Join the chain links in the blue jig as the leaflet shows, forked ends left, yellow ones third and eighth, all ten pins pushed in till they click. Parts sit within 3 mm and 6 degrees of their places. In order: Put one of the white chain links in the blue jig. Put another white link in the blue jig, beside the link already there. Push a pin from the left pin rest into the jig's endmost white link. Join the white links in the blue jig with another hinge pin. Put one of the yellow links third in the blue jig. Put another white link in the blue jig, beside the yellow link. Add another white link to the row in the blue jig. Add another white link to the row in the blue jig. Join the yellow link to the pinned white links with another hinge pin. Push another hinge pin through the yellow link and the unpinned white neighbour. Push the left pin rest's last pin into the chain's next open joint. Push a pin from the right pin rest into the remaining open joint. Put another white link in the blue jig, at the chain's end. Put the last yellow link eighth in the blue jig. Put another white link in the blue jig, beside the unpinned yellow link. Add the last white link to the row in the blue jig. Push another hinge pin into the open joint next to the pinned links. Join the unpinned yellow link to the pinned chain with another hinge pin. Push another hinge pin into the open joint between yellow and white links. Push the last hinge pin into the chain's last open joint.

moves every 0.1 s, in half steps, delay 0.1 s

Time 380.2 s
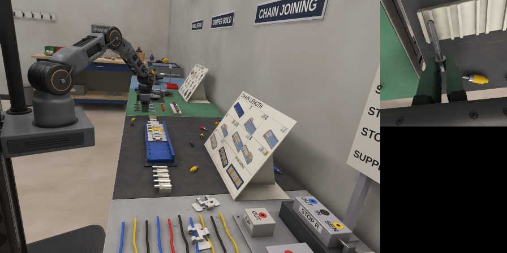C520 R443604588501600500520500402010e411499528

R510494371
R510500371499500501500
R508502370
R508502367
R510500371
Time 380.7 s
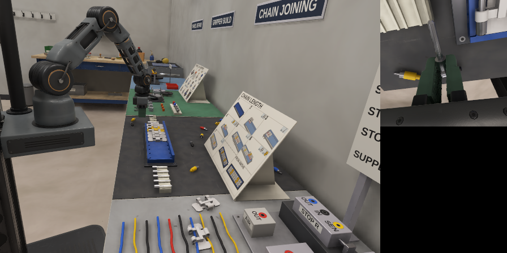C520 R445603554500600501520501402010e412485512

R510500371
R511502370
R510506377
R511512387
R511522415
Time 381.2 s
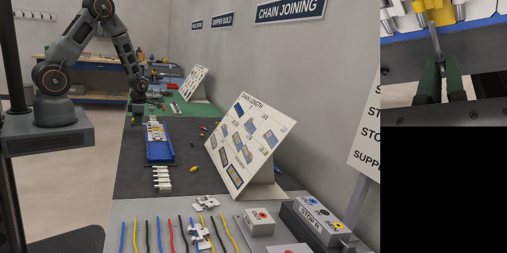C520 R447604521500600501520501402010e415478496

R514530446
R516522476
R516510493
R516502501
R518500504
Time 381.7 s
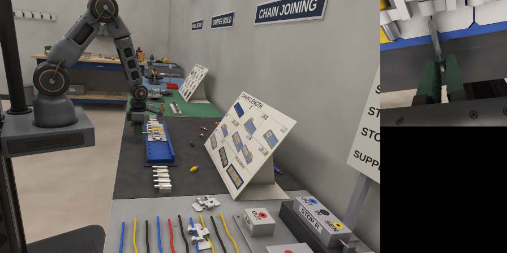C520 R451608511500600500520500402010e420481495

hold
hold
hold
R511500503
R525500506
